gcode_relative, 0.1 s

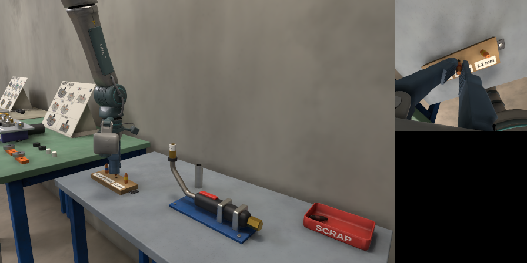R 505 122 49, 0 -1 -100, -58 -82 1, 10. Camera 130 -625 369, 70 68 -22, 70 -71 2

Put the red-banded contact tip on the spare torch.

G91 G1 X2.8 Y-9.4 Z20.7 A0.0 B0.0 C1.5 S0.0
